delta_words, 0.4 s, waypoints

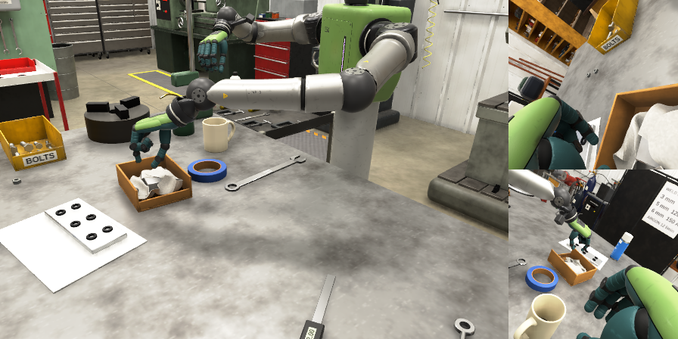R -120 263 1321, 4 93 -37, -45 -32 -84, 25, tips 15 27 124, 21 66 125, 4 67 126, -13 67 121, -28 70 110. L -260 397 875, -26 95 -17, 95 22 -24, 15, tips 15 -25 124, 15 -66 125, 6 -43 74, -10 -40 66, -22 -39 60. Camera 1398, 0 43 90, 100 -1 0

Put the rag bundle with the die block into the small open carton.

R close 1t500500500m500500501r500500500l500500500 L left 2 down 1 away 1 tipnear 1 cw 11 close 2t500499500i500498500m500499501r500500500l501500500
